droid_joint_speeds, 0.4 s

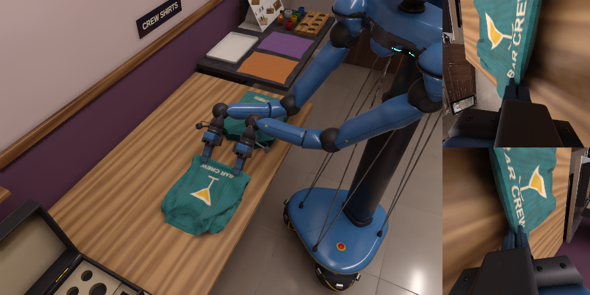R joints 9 25 76 34 -73 -142, 699 -192 69, 53 45 -72, 54 47 69, 8. L joints -44 35 60 -44 -90 -7, 596 -73 66, 52 45 -72, -54 -47 -69, 8. Torso joints 648. Base. Camera 954 796 1144, -23 -67 -70, -94 35 -3

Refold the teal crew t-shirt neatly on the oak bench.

[0.08, -0.11, 0.04, 0.01, -0.02, -0.10, 0.94, -0.09, 0.00, -0.12, 0.05, 0.02, 0.15, 0.95, 0.000, 0.000, 0.000, 0.000]
